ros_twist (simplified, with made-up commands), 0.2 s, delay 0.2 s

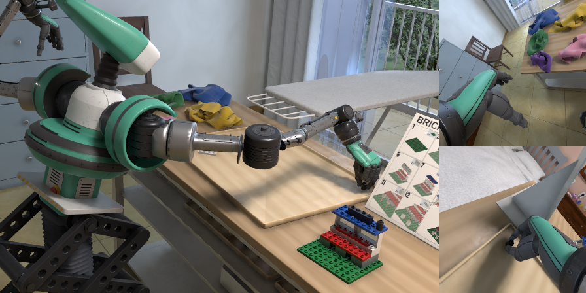R 657 -550 27, 1 1 -100, 13 -99 -1, 3, tips 15 33 124, 16 59 125, 7 44 65, -9 41 58, -21 40 52. L 196 471 289, -2 0 -100, -90 -43 2, 96, tips 15 12 123, 21 -106 124, 4 -106 125, -13 -107 122, -28 -104 102. Base. Camera -658 -1230 719, 66 65 -39, 72 -70 5

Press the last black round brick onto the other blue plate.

right_twist: {linear: {x: 0.002, y: -0.001, z: -0.002}, angular: {x: 0.00, y: 0.00, z: 0.00}}
right_gripper: {position: 0.000}
right_thumb: {thumb_x: 0.000, thumb_y: 0.000, thumb_z: 0.000}
right_index: {index_x: 0.000, index_y: 0.000, index_z: 0.000}
right_middle: {middle_x: 0.000, middle_y: 0.000, middle_z: 0.000}
right_ring: {ring_x: 0.000, ring_y: 0.000, ring_z: 0.000}
right_little: {little_x: 0.000, little_y: 0.000, little_z: 0.000}
left_twist: {linear: {x: 0.000, y: 0.000, z: 0.000}, angular: {x: 0.00, y: 0.00, z: 0.00}}
left_gripper: {position: 0.096}
left_thumb: {thumb_x: 0.000, thumb_y: 0.000, thumb_z: 0.000}
left_index: {index_x: 0.000, index_y: 0.000, index_z: 0.000}
left_middle: {middle_x: 0.000, middle_y: 0.000, middle_z: 0.000}
left_ring: {ring_x: 0.000, ring_y: 0.000, ring_z: 0.000}
left_little: {little_x: 0.000, little_y: 0.000, little_z: 0.000}
cmd_vel: {linear: {x: 0.000, y: 0.000}, angular: {z: 0.00}}
